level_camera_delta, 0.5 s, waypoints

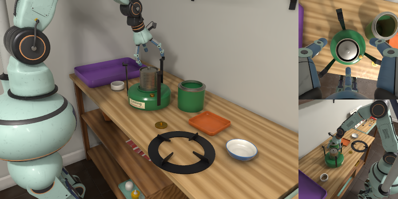R -5 339 1177, 30 92 27, 25 20 -95, 116, tips 0 -66 147, 57 33 147, -57 33 147. Base. Camera 593, -1 44 90, 100 1 0

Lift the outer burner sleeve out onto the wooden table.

R501552500470498532499t500500500i500500500m500500500 B500500500
